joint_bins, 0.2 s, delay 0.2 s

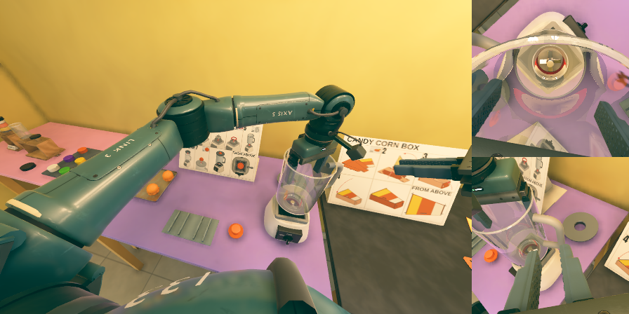R joints 27 89 -15 124 -69 49 -20, 436 -261 378, 53 61 -59, 76 -65 1, 21. L joints 93 -3 -87 68 -88 94 -69, 472 -86 274, 0 0 -100, -63 77 0, 98. Torso joints 470. Base. Head 15 40. Camera 111 22 607, 74 20 -64, 26 -97 0

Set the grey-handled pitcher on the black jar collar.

128 128 128 128 128 128 128 48 128 127 128 127 128 128 112 255 128 128 128 128 128 128
